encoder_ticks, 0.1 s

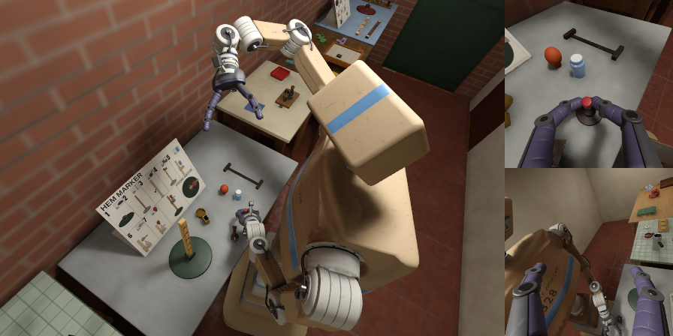R joints 120 42 -97 96 -16 63 -146, 325 -55 663, -35 86 -38, 89 17 -42, 126, tips 0 -74 146, 0 74 147. L joints 2 -2 -54 76 -14 -32 88, 250 -130 68, 26 -69 -68, -94 -35 0, 10, tips 0 11 145, 0 -16 146. Torso joints 643. Base. Camera 203 425 1121, 6 -60 -79, -96 -24 11
3414,2521,950,3144,1864,2770,390,126,0,-74,146,0,74,147,2075,2031,1431,2917,1893,1687,3044,10,0,11,145,0,-16,146,643,0,0,2048

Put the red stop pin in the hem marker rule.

3415,2521,950,3143,1864,2770,390,126,0,-74,146,0,74,147,2078,2049,1414,3011,1887,1607,3064,0,0,-4,138,0,7,135,642,0,0,2048
